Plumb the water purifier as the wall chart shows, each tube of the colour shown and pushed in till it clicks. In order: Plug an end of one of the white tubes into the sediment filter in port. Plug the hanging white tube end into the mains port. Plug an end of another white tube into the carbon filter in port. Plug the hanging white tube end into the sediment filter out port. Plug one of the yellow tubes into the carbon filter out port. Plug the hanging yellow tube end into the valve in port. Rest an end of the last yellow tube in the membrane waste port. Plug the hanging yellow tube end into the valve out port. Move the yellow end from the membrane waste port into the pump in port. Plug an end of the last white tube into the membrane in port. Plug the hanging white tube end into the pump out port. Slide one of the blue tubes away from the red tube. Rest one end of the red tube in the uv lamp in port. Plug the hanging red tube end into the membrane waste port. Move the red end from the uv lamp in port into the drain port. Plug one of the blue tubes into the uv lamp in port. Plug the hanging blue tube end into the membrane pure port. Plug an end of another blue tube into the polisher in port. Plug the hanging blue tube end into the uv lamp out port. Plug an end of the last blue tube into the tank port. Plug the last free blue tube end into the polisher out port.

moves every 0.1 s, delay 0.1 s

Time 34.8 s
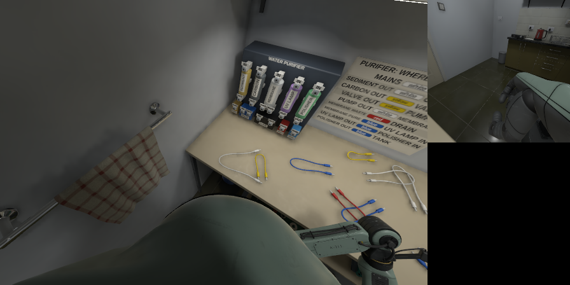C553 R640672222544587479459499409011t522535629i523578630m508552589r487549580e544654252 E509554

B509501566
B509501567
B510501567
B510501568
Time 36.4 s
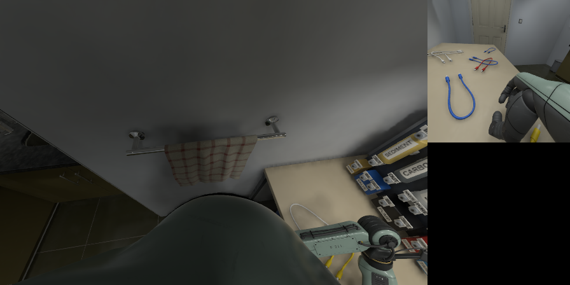C553 R640672222544587479459499409011t522535629i523578630m508552589r487549580e544654252 E509554

B506501546
R500500499 B506501542
B505501538
B505500534
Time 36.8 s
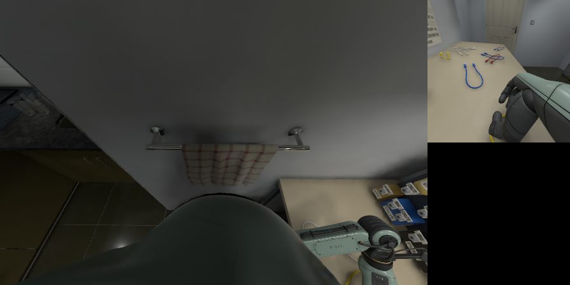C553 R640672222544587479459499409011t522535629i523578630m508552589r487549580e544654252 E509554

B504500530
B503500526
B503500521
B502500516
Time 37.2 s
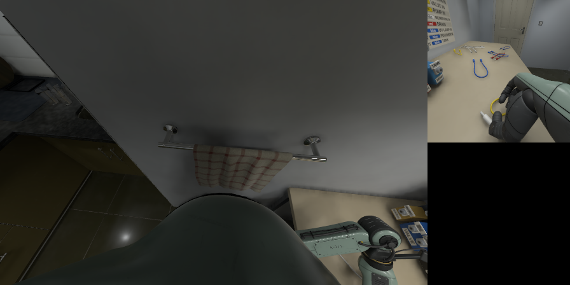C553 R640672221544587479459499409011t522535629i523578630m508552589r487549580e544654252 E509554

R500500499 B501500510
hold
hold
hold
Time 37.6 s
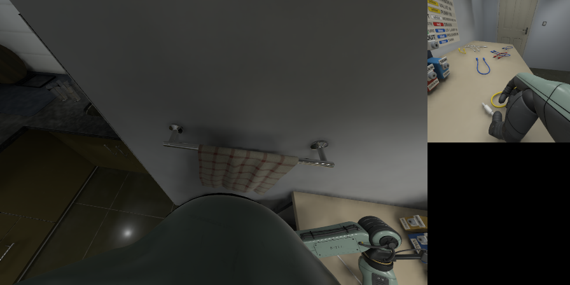C553 R640672221544587479459499409011t522535629i523578630m508552589r487549580e544654252 E509554

E493499
E474497
E447494
E416491
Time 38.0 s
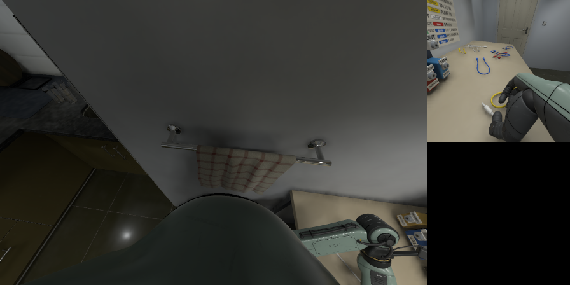C553 R640672226545587481462499408011t522535629i523578630m508552589r487549580e544654253 E507553

E388488
E365485
E349483
E341482
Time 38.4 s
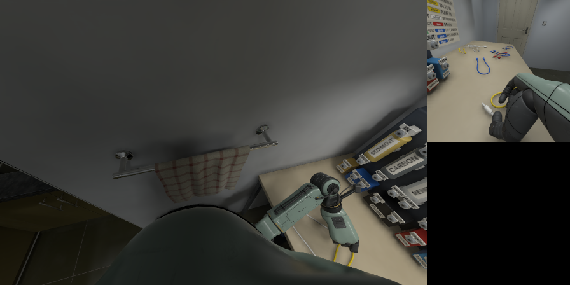C550 R631673285549587502505499400011t522535629i523578630m508552589r487549580e531655268 E482551

E340482
E347483
E361485
E383487
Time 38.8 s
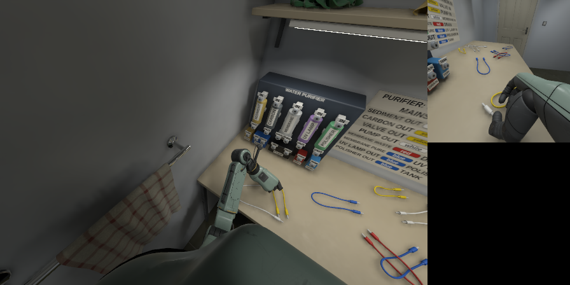C546 R567674354536587533568499426011t522535629i523578630m508552589r487549580e502656277 E442546

E411490
E443493
hold
hold
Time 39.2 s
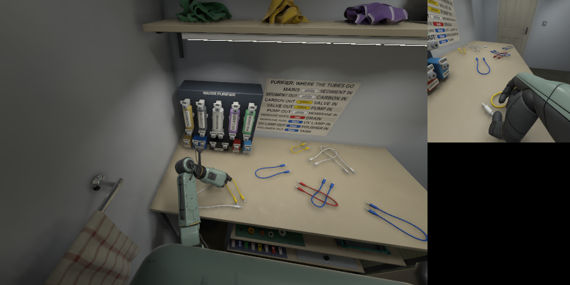C543 R509675369519587545593499462011t522535629i523578630m508552589r487549580e482657272 E417543

hold
hold
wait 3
R499500499
R499500498
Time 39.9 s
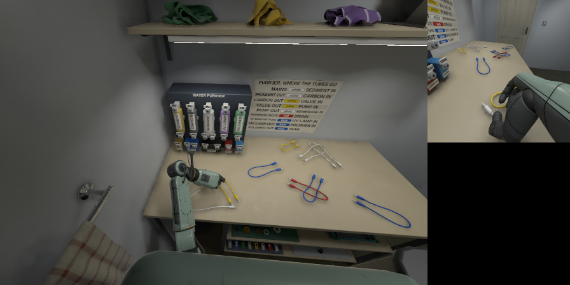C543 R503675369517587546594499466011t522535629i523578630m508552589r487549580e481658271 E414543

R499501497500499501500
R498501497
hold
hold
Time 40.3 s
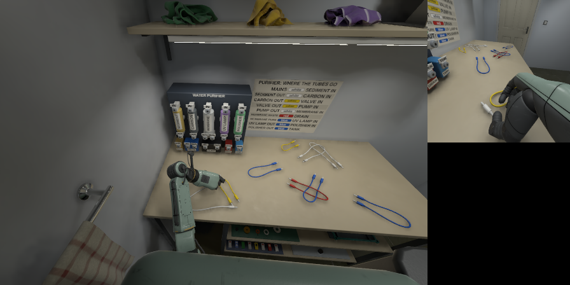C543 R503676368516587546594500467011t522535629i523578630m508552589r487549580e481658270 E414543

hold
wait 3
R503504505
R506509510499500500500
R509514515499501500500
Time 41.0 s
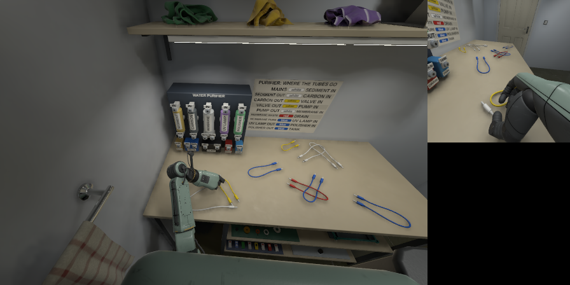C543 R503676369516587546594500467011t522535629i523578630m508552589r487549580e481658271 E414543

R510517518499501500500
R507517513
R504515506
R502511502
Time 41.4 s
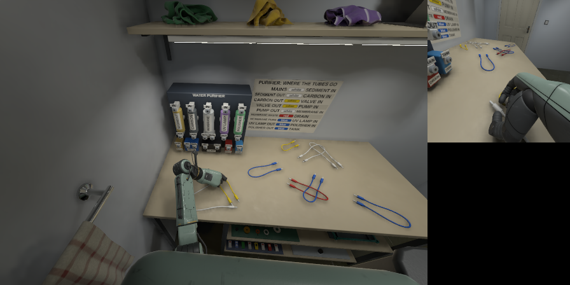C543 R507683376516588544594499466011t522535629i523578630m508552589r487549580e482656275 E414543

R500507500
R499504500500500501500
R499504500i500501502
Ri499501502
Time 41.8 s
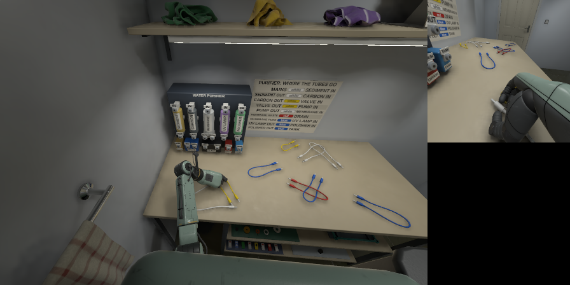C543 R507686377516588544594499466011t522535629i524577629m508552590r487549580e482656276 E414543

hold
Rt500502500i500500502
Rt500505500i500496501
hold
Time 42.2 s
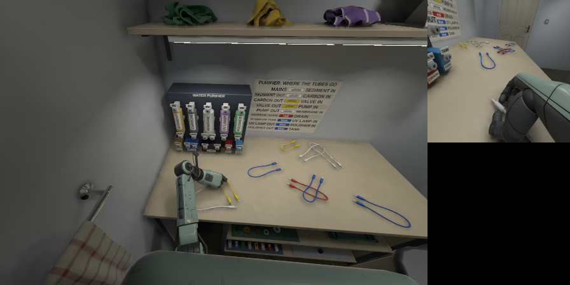C543 R507686377516588544594499466010t523535629i524577630m508552590r486549580e482656276 E414543

Ri499500500
Ri500501500
Rt500501500
Rt500501500
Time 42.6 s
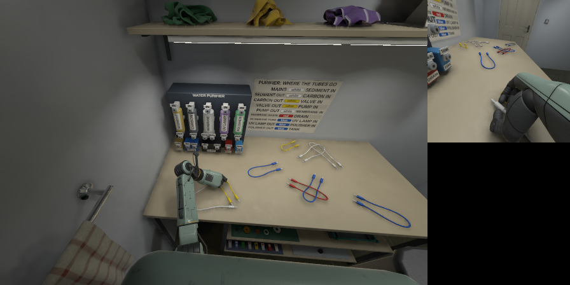C543 R507686377516588544594499466005t523540629i524576630m508552590r487549580e482656275 E414543

Rt500503500
Ri499501501
Rt499503500
hold
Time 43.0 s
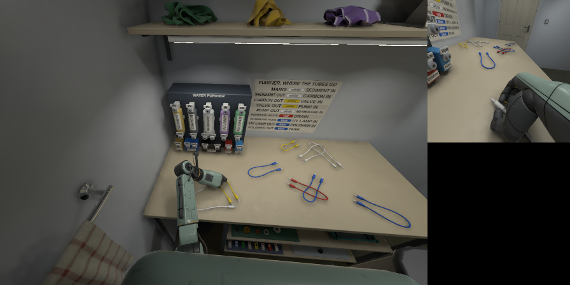C543 R507686377516588544594500466003t523542629i524577630m508552590r486549580e482656275 E414543

Rt500502500
Rt500500499i500498500
Rt501505496i501493498m500500497r500500497
Rt502510494i502489496m500499496
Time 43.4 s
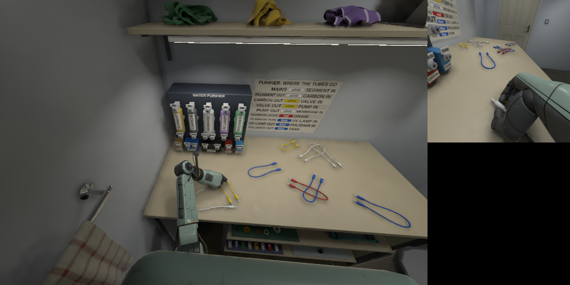C543 R507686377516588544594500466002t522543629i524577630m508552590r486549580e482656275 E414543

Rt502510494i502488495m500500496r500500496
Rt501508496m500500496r500500497
Rt501508497m500500496r500500497
Rm500500496r500500497
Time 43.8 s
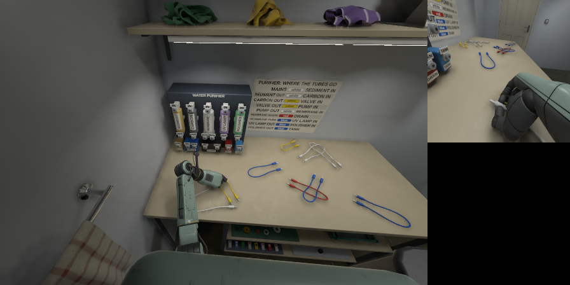C543 R507686376516588544594500466000t523547626i524574629m508552585r487549575e482656275 E414543

Rt502508496i502489496m500500496r500501497
Rm500500496r500501497
hold
Rt501509496m500501497r500501497
